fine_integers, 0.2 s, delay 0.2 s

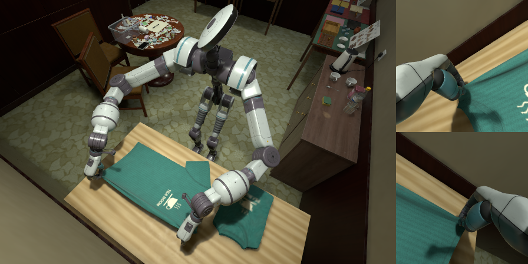R 900 -308 914, 0 0 -100, 100 -2 0, 0, tips 21 53 151, 25 70 154, 6 66 152. L 900 305 913, -1 0 -100, -100 0 1, 0, tips 20 -51 152, 25 -71 154, 5 -68 153. Base. Camera 985 370 2012, -51 -24 -83, -49 87 5
89967,-30764,91447,22378,22021,-26,0,2088,5317,15097,2528,6981,15414,583,6626,15214,90023,30479,91339,22192,-22197,-129,0,2034,-5072,15163,2482,-7100,15392,507,-6809,15327,0,0,0

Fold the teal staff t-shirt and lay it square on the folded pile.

92959,-30824,88218,22357,21975,10,0,2578,8408,13560,2895,4546,14363,653,5840,14818,91914,30396,88430,22253,-22227,-84,0,2625,-8435,13538,2881,-4675,14281,629,-5805,14829,-2,21,1
